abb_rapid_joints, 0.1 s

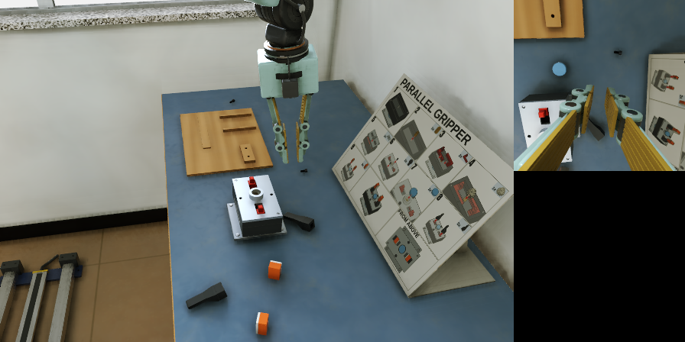R joints -21 45 85 -5 46 -55, 885 310 121, 10 -3 -99, 98 -17 10, 22. Torso joints 22. Camera 628 -513 710, 16 78 -60, 98 -20 1
MoveAbsJ [-21.4,44.7,84.6,-5.2,46.1,-55.3], vmax, fine, tool0;
g_MoveTo 21.5;
Set_torso [22.2];

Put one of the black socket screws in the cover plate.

MoveAbsJ [-21.4,46.9,80.2,-3.5,49.2,-74.3], vmax, fine, tool0;
